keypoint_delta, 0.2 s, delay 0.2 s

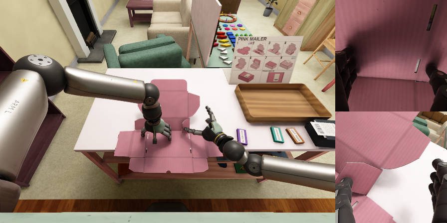R 153 603 420, -41 35 84, 78 -34 52, 126, tips 0 -76 145, 23 74 147, 0 74 147, -23 74 147. L -58 665 372, 2 100 8, -100 2 1, 119, tips 0 69 145, 23 -68 147, 0 -67 147, -23 -68 147. Base. Head 0 52. Camera 1484, 0 78 62, 100 0 0

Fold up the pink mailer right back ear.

R505498496505504500490496499t500507500i500493500m500493500r500493500 L500514498501498500492501503t500496501i500505502m500500500r500501500 B500500500 E500500
